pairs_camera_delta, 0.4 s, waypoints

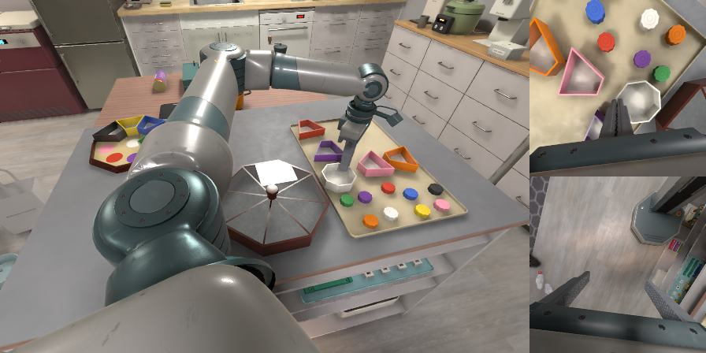R 524 347 -13, 0 72 70, -47 -62 63, 128. L 245 -33 750, 0 72 69, -56 58 -60, 2. Base. Head 62 44. Camera 535, 0 -72 -70

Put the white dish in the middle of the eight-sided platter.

R: position x=+0 y=+0 z=+0 rotation rx=+0.0 ry=+0.0 rz=+0.0 | L: position x=-6 y=-43 z=-39 rotation rx=-0.1 ry=+0.0 rz=+0.1 grip=+1 | base forward=+0 left=+0 turn_left=+0.0
